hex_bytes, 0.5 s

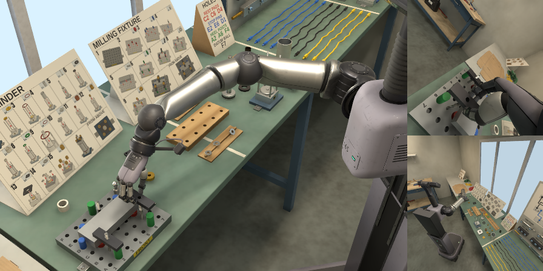R -173 866 791, -1 100 0, -57 -1 -82, 18, tips 12 24 104, 20 55 105, 5 55 105, -9 36 47. Base. Camera 1819, 0 65 76, 100 1 0

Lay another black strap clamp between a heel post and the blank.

7E47E782C8117F9833F58800800800800800800800800800800800800800800800
